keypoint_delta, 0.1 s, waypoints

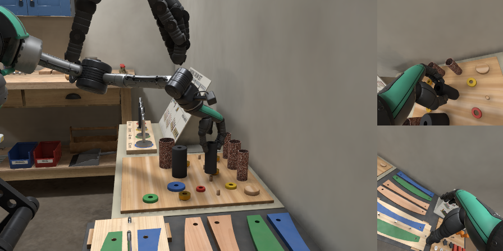R -72 31 417, 0 100 0, 99 0 12, 96, tips 15 -12 123, 21 106 124, 4 106 125, -13 107 122, -28 104 102. L 69 339 977, 1 100 2, -77 2 -64, 28, tips 15 -25 124, 24 -68 125, 6 -69 125, -9 -40 58, -21 -39 53. Base. Camera 445, 0 27 96, 100 -1 0

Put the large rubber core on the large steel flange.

R499499501t500500500 L471469573511500508489501490t501483496i499508498m500508498r499498498l500499499 B500499500
